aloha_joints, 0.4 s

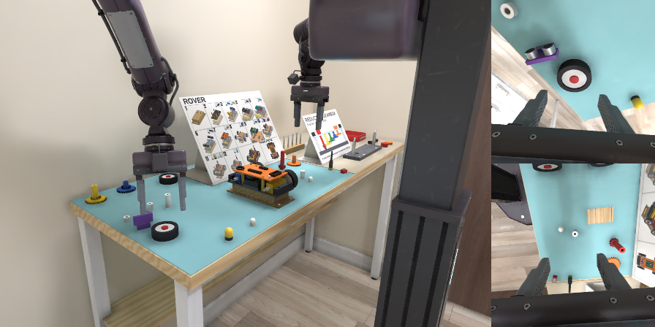R joints 89 63 -112 135 -74 -16 -109, 298 -219 184, 0 0 -100, 100 -2 0, 66. L joints 85 44 -129 96 -68 -2 -73, 344 316 68, -29 21 -93, -58 -81 0, 72. Torso joints 856. Base. Camera -202 695 364, 61 -74 -29, -77 -64 1
[1.488, 0.776, -2.253, 1.682, -1.193, -0.040, -1.282, 0.65, 1.555, 1.106, -1.947, 2.361, -1.291, -0.279, -1.910, 0.60, 0.856, 0.000, 0.000, 0.000]

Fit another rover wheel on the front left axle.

[1.443, 0.762, -2.235, 1.641, -1.181, -0.051, -1.296, 0.61, 1.554, 1.102, -1.948, 2.360, -1.293, -0.281, -1.908, 0.60, 0.856, 0.000, 0.000, 0.000]
